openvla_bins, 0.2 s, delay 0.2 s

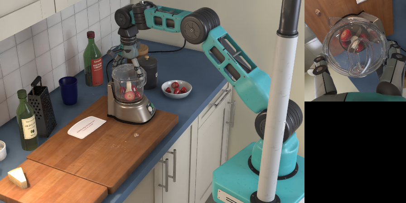R -88 -110 1918, -1 86 52, -69 -38 62, 106, tips 0 -69 119, 19 67 121, 0 69 120, -19 66 121. Camera 1078, -1 -87 -50

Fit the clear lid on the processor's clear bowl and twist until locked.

128 131 130 128 128 128 255 128 128 128 128 128 128 128 128 128 128 128 128
